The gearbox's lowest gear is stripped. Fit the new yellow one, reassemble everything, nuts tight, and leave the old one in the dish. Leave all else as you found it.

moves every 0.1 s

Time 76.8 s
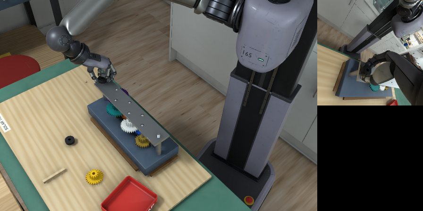C547 R456679444501600500598500521024t512520604i520557605m505557605r492536547e482617487

R501499500500515501500t500498500i500503500m500503500
R501499500500533501500t500497500i500504500m500504500
R501499500500551501500t500497500i500504500m500504500
R501499501500563500500i500504500m500503500r500500501e509520554
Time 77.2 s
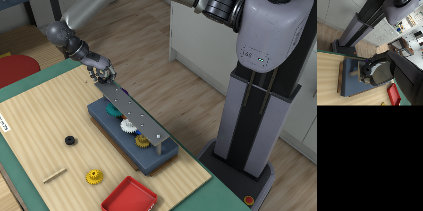C547 R456679444499600500599501487031t512517604i520561606m505561605r492536547e483618494

R501499502500567500500m500502500r500499504
R502499500499568499500r500499504
R503499498499568499500r500499505e525569558
R503500497499568500500r500499504
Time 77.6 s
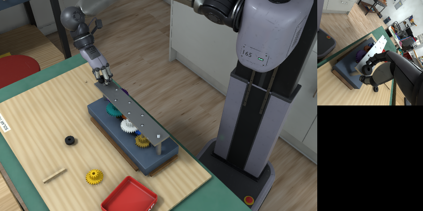C547 R456679445499600501566501425035t512516604i520564606m505563605r492535551e489633516

R501499499499569500500r500499504
R500498500499570500500
R500498500499569500500
R500499500500569500500e517516513
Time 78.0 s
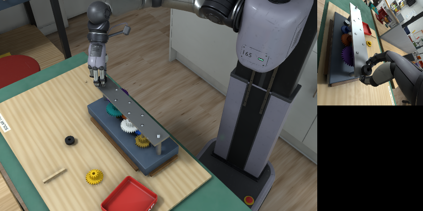C547 R457679444500600501479501402035t512516604i520564606m505563605r492534555e499652526

R500499499500569501500
R500499499499569501500
R500499498499569501500
R500499498499569501500
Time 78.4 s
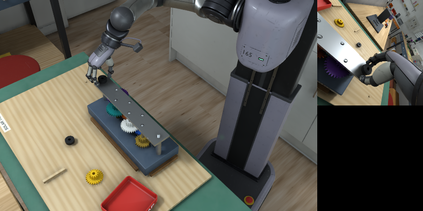C547 R457679444501600501414501450035t512516604i520564606m505563605r492534555e499650526

R500499498500569501500
R500499499500569502500
R500498499500569502500
R500498499500569502500
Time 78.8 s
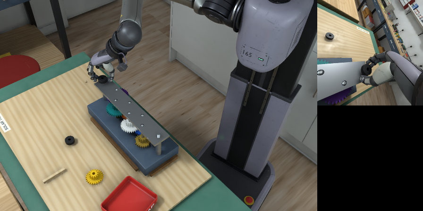C547 R457679444501600500405501530035t512516604i520564606m505563605r492534555e487629512

R500498499500569501500e486452440
R501499498500568501500e494456442
R501498499500564501500e500461446
R501497499500545501500
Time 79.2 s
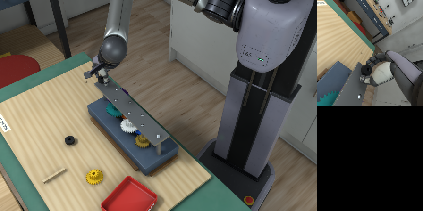C547 R456680444500600500457500590035t512516604i520564606m505563605r492534555e484613492

R501497499500524501500
hold
hold
hold
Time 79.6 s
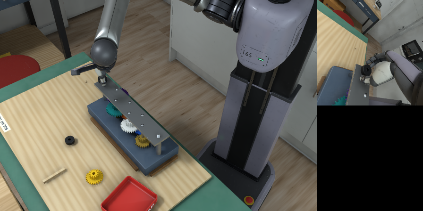C547 R456679444500600500477500597035t512516604i520564606m505563605r492534555e484610487

R502499499500498500500t501504500i500495500m500496500e502495499
R502499499500497500500i500494500m500495500e503493498
Rt500504500i500494500m500495500
Rt500504500i500494500m500495500
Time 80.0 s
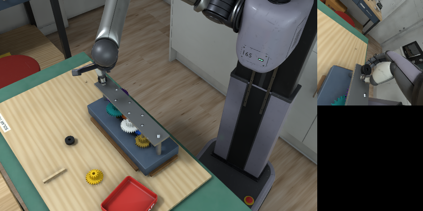C547 R457679444500600500475500597027t513520604i520559606m505559605r492534555e485608486

Ri500499500m501500500
R501500499500499500500t500501500i499497499m500499499
R501500499500494500500t501506499i499495499m500496499r500500499e501497501
R501500500500486500500t501511497i499493498m500493498r500500497
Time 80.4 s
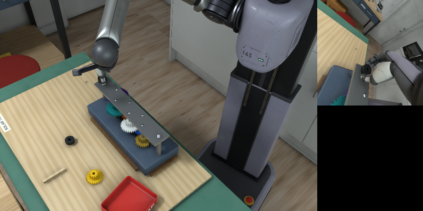C547 R457679444500600500473500596025t513520604i520558606m505558605r492534555e485608486

R501499500500467500500t501512497i499492498
R501499500500449500500t500512497i499491498m500493498
R501499500500437500500i499492498r500500498e505517552
R501499500500436500500r500500498
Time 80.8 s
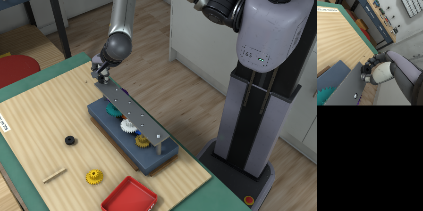C547 R456679444500600500428500570023t513521604i520556605m505557605r492534552e487608497

R501499500500447500500t501513497r500500498
R501499500500461500500e507542543
R502499498501471500500m500495498r500500498e505554534
R502499497501475500500
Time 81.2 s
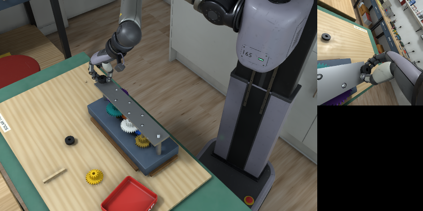C547 R456679444500600500403501526023t514521604i520556605m505556605r492534550e489623514

R502499498500476500500e510585521
R502500498500471500500t500513497m500494498r500501499e516576517
R502500500500457500500e526560522
R502500500500444500500e531544525
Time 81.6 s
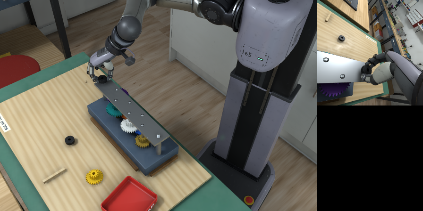C547 R457679443501600500401501485023t511522604i520556605m505558605r492534548e494649520

R501500501500435501500t503512497m500492498r500501499
R501499501500433501500
R501500501500432500500e509510505
R501500500500431500500e496491500
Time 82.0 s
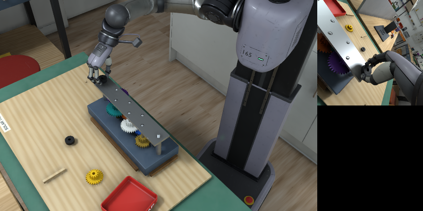C547 R457679444500600501442501419023t512522604i520557605m505557606r492535547e501657526

R501499500499431499500
R501499500499431499500
R501499500499431499500
R501499500500431499500
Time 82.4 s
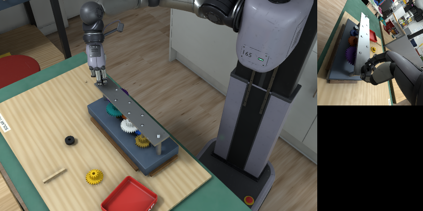C547 R457679444500600501522501402023t512521604i520556605m505557606r492535547e495647522

R501499500500432499500e470422456
R501499500500432500500
R501499499500432499500
R501499499500431499500
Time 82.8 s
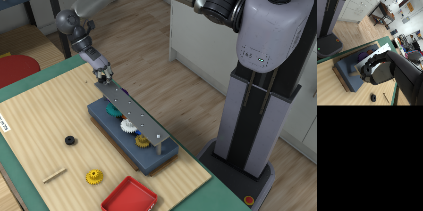C547 R456679444499600500586501450023t512521604i520557605m505557606r492535547e485623505

R502499499501431499500
R502499499501439499500
R502499499501461499500
hold
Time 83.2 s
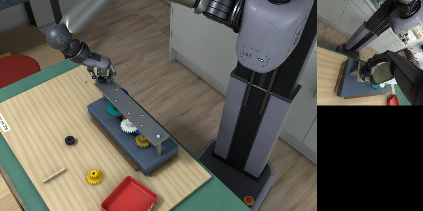C547 R456679444500600500598500519023t513521604i520556605m505556606r492535547e482617488

R502499500500495500500
hold
hold
R501499499500502500500t500508498i499496499m500497498
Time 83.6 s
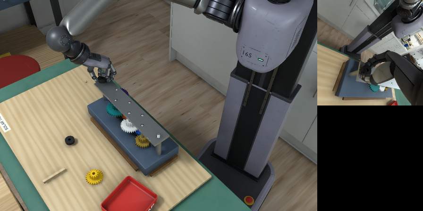C547 R456679444500600500597500524023t513521604i520556605m505556606r492535547e482616487

R501499500500504500500t500501500i500499500m500499500
R501499500500508501500t500499500i500501500m500501500
R501499500500516501500t500498500i500503500m500503500
R501499500500533501500t500497500i500504500m500504500
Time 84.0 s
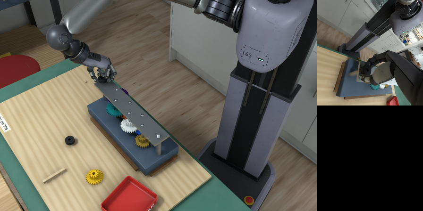C547 R456679444500600500599500514027t513519605i520558605m505558606r492535547e483617489

R501499500500551500500t500495500i500505500m500506500r500500501
R501499501500563500500t500497500m500504500r500499504e509520554
R501499502499567500500r500499504
R502499501499568500500r500499505
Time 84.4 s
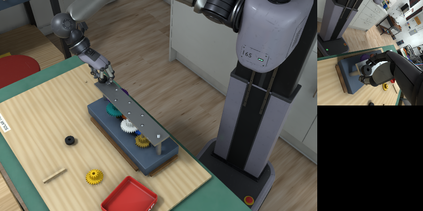C547 R456679444499600501591501458035t513515605i520563606m505563606r492535550e485622505

R503500498499568499500r500499504e525569558
R503500496499568499500r500499503
R501499498499569500500r500500502
R500498500499569500500
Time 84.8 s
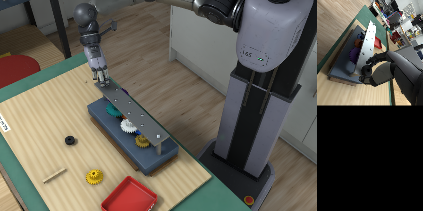C547 R457679444500600501531501405036t513515605i520563606m505563606r492533554e495646523

R500498500499569500500
R500499500500569500500e517517513
R500499499500569501500
R500499499499569501500
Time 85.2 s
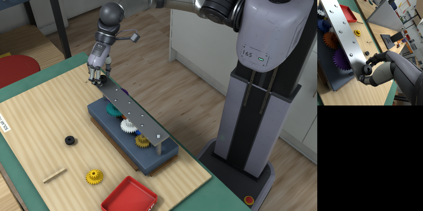C547 R457679444501600501442502419036t513515605i520563606m505563606r492534555e501653528

R500499498499569501500
R500498499499569501500
R500498498500569501500
R500498499500569502500
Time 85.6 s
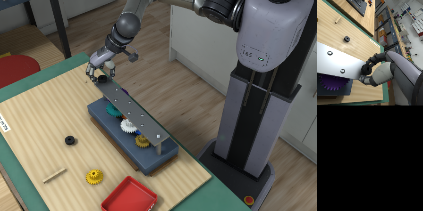C547 R457679444502600500401502489036t513515605i520563606m505563606r492534555e493641521

R500498499500569502500
R500498499500569502500
R500499499500569501500e486451439
R501499498500568501500e493458440
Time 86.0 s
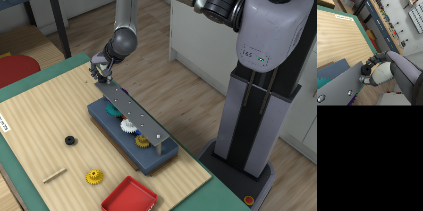C547 R457679444501600500425500566036t513515605i520563606m505563606r492534555e485620502

R501499499500565501500e500461446
R501498499500545501500
R501497499500524501500
hold
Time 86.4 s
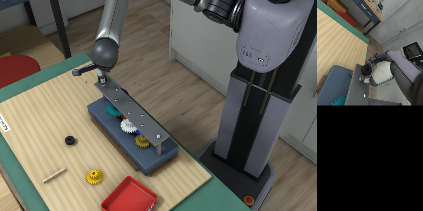C547 R456679444500600500475500597036t513515605i520563606m505563606r492534555e485610487

hold
hold
R501499499500498500500t500504500i499495500m500495500e502495499
R501499499500497500500t500505500i499494500e503493500
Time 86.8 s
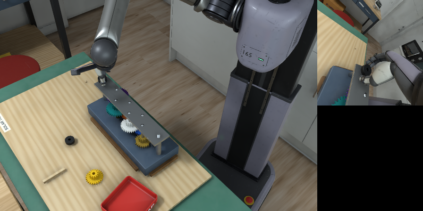C547 R456679444500600500477500597034t513516605i520562606m505562606r492534555e485609487

Rt500505500i500494500m500494500e502495499
Rt499504500i500494500m500494500
Rt499504500i500499500m500499500
R501499499500499500500t500502499i500497499m500498499
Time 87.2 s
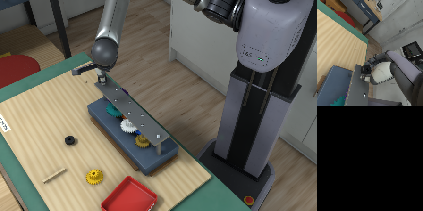C547 R456679444500600500475500597025t513520605i520557606m505558606r492534555e485608486

R502500499500494500500t501507498i499495498m500496498r500500499e502495502
R501500500500485500500t501511497i499492498m500493497r500500497
R501499500500467500500t501512497m500492497
R501499500500450500500t500510498m500494498
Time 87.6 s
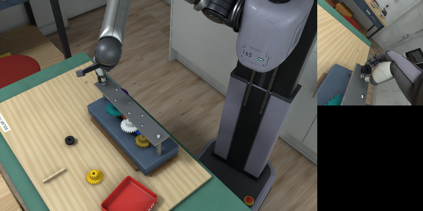C547 R456679444500600500458500591023t514521604i520557605m505557605r492534553e486606489

R501499500500438500500t500508499i499495499m500496499r500500498e505518553
R501499501500436500500t500509498i499495499m500495499r500500498
R501499500500447500500t500511497i499494498r500500498
R502499500500460500500t499513496m500495498r500500498e507543544
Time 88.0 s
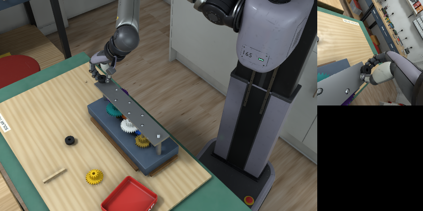C547 R456679444500600500408501540024t514520605i520556605m505556605r492534551e488615507

R502499498501470500500r500500498e504559533
R502499498501474500500r500501498
R502499499500475500500t499510498m500495498
R502500499500467500500t500511498m500494498r500501499e519577519
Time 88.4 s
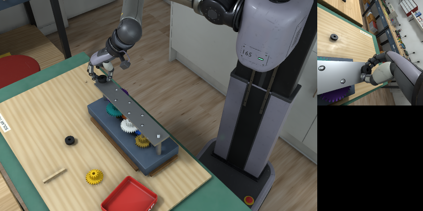C547 R457679444501600500400501510023t513521604i520557605m505557605r492535548e490638518

R502500500500453500500t500510498i500494499r500501499e527559522
R501500501500441500500t501511498
R501499501500435501500t502511497i499493499m500493498
R501499501500433501500
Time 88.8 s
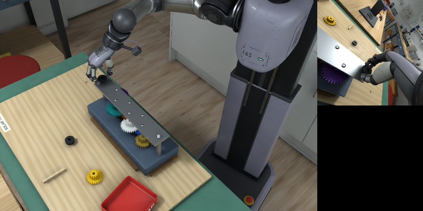C547 R457679444501600500416501445023t512521604i520557605m505558605r492536547e499656525

R501500500500432501500i499493498
R501500500500431500500
R501499500500431500500
R501499500499431500500e476457487
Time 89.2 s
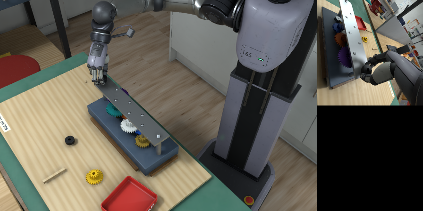C547 R457679444500600501474501404023t513521604i520557605m505557605r492536547e499654525

R501499500499431500500
R501499500500431499500
R501499500500431500500
R500498500500432500500
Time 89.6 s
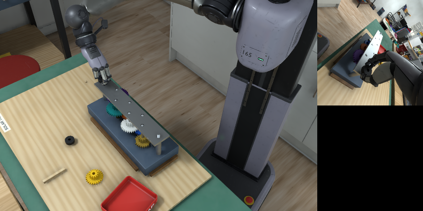C547 R457679444500600501563501422023t513521604i520556605m505557605r492536547e489631515

R501498499500432500500
R501499499500431500500
R501499498500431500500
R501499498500443499500t500508498i499495499m500496498
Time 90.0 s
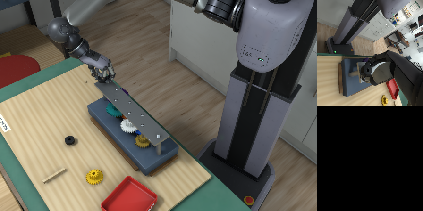C547 R456679444499600500600501493023t513521604i520556605m505557605r492536547e483617493

R502499499500466499500
Rt499509498
Rt499511498m500495499
Rt499509498m500496499
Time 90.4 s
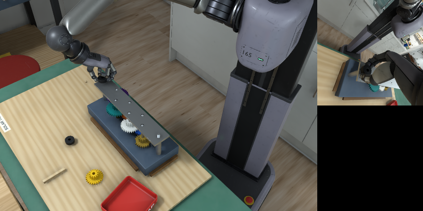C547 R456679444501600500597499523024t514520604i520557605m505557605r492536547e482616487

R501499499
hold
Rt498509498i500495499
Rt499504499i500498499m500498499
R501499499500502500500t500499500i499500500m500499500
R501499499500505500500t500498500i499501500m500501500
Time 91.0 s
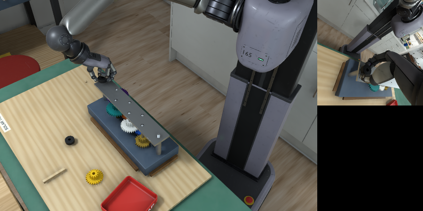C547 R456679444500600500597500522025t514520604i520557605m505557605r492536547e482616487

R501499499500511501500t500497500i500503500m500503500
R501499500500524501500t500496500i500504500m500504500
R501499500500542500500t500497500e503510532
R501499501500557500500t499498500i500503500m500503500r500499503
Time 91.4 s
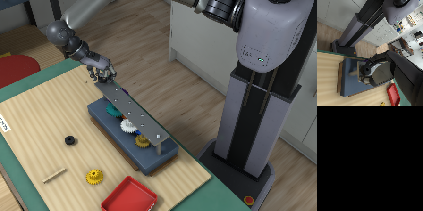C547 R456679444499600500599501487033t514516604i520562605m505561605r492536547e483617492

R501499502500566500500r500499504
R502499502500568500500r500499505
R503500499499568499500t499500500r500499505
R503500497499568499500e527577551
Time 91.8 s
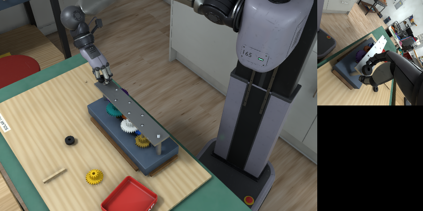C547 R456679445499600501558501419035t513515604i520563605m505563605r492534554e488629514

R502499496499568500500
R500499499499569500500r500500501
R500498501499570501500
R500498501499570500500
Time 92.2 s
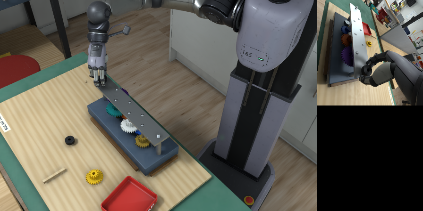C547 R457679444500600501479501402035t513515604i520563605m505563605r492534555e498652525

R501498500500569500500
R500499499499568500500
R500499498499569501500e488485493
R500499498499569501500
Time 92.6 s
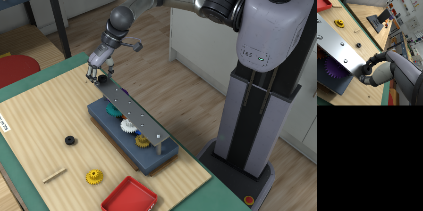C547 R457679444501600501420501441035t513515604i520563605m505563605r492534555e500651527

R500498498500569501500
R500499499500569501500
R500499499500569502500
R500499500500569502500
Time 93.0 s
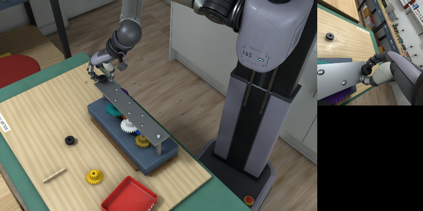C547 R457679444501600500405501530035t513515604i520563605m505563605r492534555e489632515

R500498499500569502500
R501498499500569501500e490455440
R501499498500568500500e497458441
R501498498500556501500e502466453
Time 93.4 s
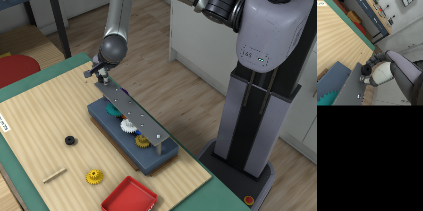C547 R457679444501600500449500586035t513515604i520563605m505563605r492534555e484614494

R501497499500534501500
hold
hold
hold
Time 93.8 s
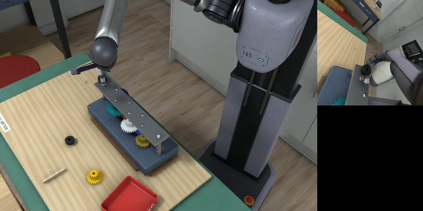C547 R457678444500600500477500597035t513515604i520563605m505563605r492534555e485609487

hold
R501500499t500505500i500495500m500495500
R501500499e501496497
Ri500495500m500495500e501495496
Rt500504500i500495500m500495500
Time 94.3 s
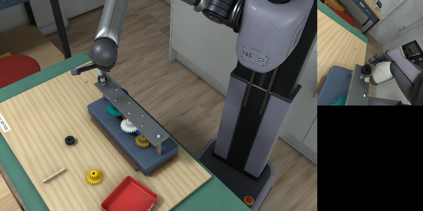C547 R456679444500600500476500597027t513519604i520559605m505559605r492534555e485608486

Ri500499500m500499500
Rt500505499i500497499m500497499
Rt501515496i499492498m500492497r500500498
Rt502525491i498486496m499487494
R501499499500497500500t502526490i498486495m499486494r500500497
R501499499500490500500t502526490i498485495m499485494e503495503
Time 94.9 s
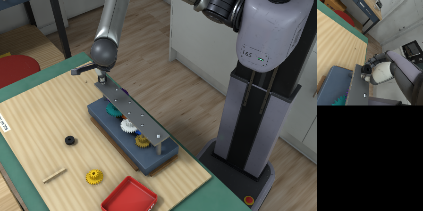C547 R456679444500600500476500597022t513522604i520557605m505557605r492534553e485608486

R501499500500477500500t502523492i499487496m500487495r500500498
R501499500500460500500t501518494i499489497m501489496r500500498
R501499500500447500500r500500498e504506539
R501499500500440500500t501520494m500489496r500500498e504520552
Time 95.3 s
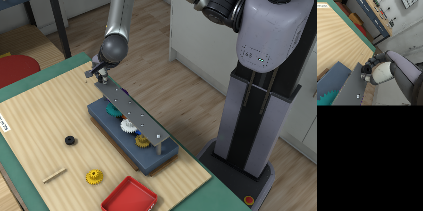C547 R456679444500600500439500579023t513522604i520557605m506557605r492534550e487607493

R501499500500445500500t501523492i498488497m499488496r500500498
R501499500500455501500t502526490i498487496m499487495r500501498
R501499500501465501500t502528490e506537538
R501499500501470500500i498487496m500487495e505557534
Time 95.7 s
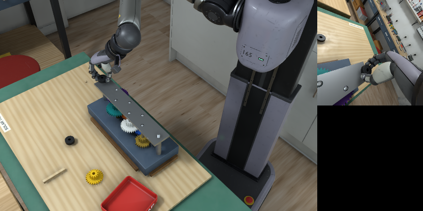C547 R456679444500600500405500532022t513521604i520556605m505556605r492535548e488617510

R502499498500470500500t501520493i499490497m500491496r500501499
R502499498500465500500t500519494m500491497e515598526
R502500499500460500500e522578522
R501500501501454500500t503523492i499488497m500487495e527548524
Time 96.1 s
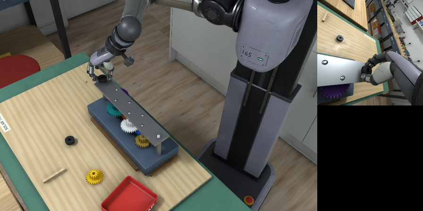C547 R457679443501600499400501490023t512522604i520556605m505557605r492536547e493647520

R501499501501448500500t504526490i498487496m500486494
R501499501500442500500t504527490i498486496m499485494
R501500500500439500500
R501500500500438501500
